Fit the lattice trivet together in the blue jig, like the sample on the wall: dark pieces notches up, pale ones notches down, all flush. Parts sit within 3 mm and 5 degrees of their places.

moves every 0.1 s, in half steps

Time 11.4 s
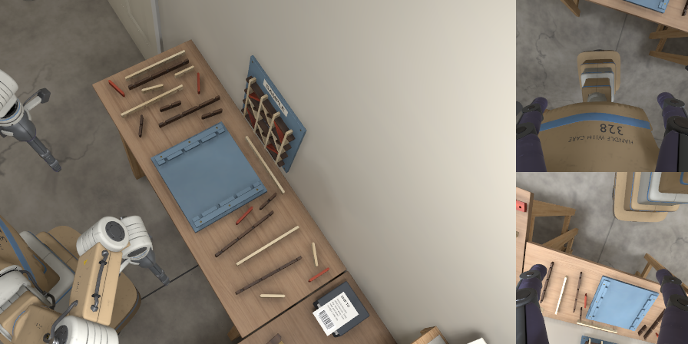C568 R460811311500600500424500565126t500426646i500574647e447725257 L401765363500600500576500435126t500575646i500426647e336720370

B511496495
B517495493
B522494490
B527492488
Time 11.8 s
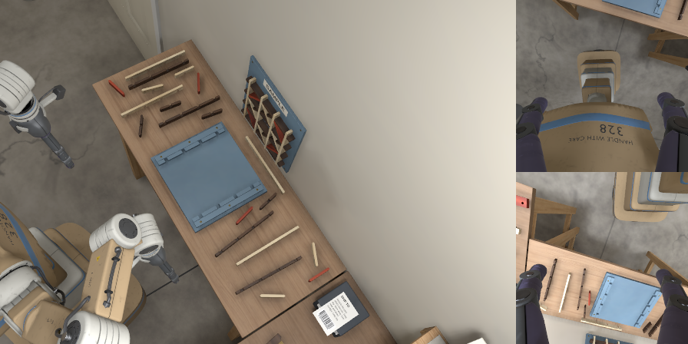C568 R467811313500600500425500566126t500426646i500574647e452725259 L409765367500600500575500434126t500575646i500426647e343720374

B532490486
B535488484
B540487482
B543486480
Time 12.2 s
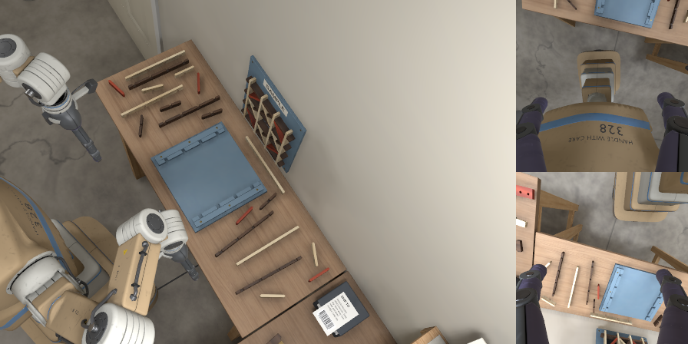C568 R480811315500600500428500570126t500426646i500574647e462725262 L425765372500600500571500430126t500575646i500426647e358720382

B546485479
B547484479
B550484478
B550484477
